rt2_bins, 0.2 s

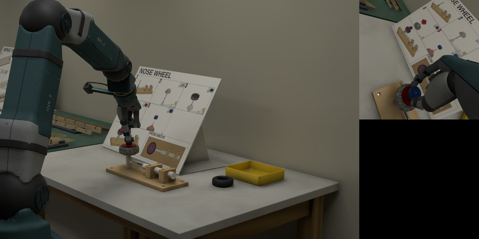R 520 331 956, 0 0 -100, 83 56 0, 7, tips 7 31 124, 24 60 125, 7 45 70. Base. Camera -364 -1057 1314, 60 78 -18, 80 -61 2

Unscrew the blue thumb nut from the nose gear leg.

0 128 128 128 128 128 128 255 127 128 129 128 128 128 128 128 128 128 128 128
